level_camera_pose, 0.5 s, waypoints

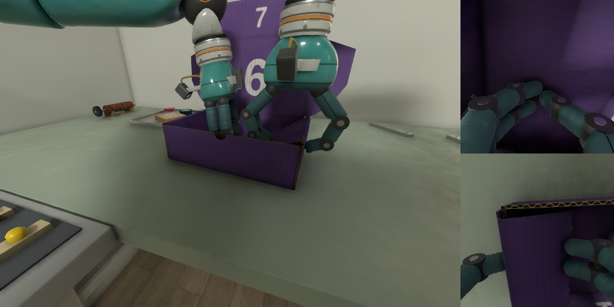R 90 109 258, 0 100 0, -90 0 43, 50, tips 0 -34 131, 12 33 131, -12 33 132. L 3 132 315, 19 98 -8, 31 2 95, 0, tips 0 11 146, 12 -3 146, -12 -8 147. Base. Head 13 25. Camera 953, 0 42 91, 100 0 0
R523527314500600500410500543050t500500500i500500500m500500500 L501533329519598492531502595000t500500500i500500500m500500500 B500500500 E500500

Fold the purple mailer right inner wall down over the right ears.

R523528315500600500410500543042t500505499i500494499m500500501 L501535329519598491531503595008t500503502i500492504 B501500500 E502500
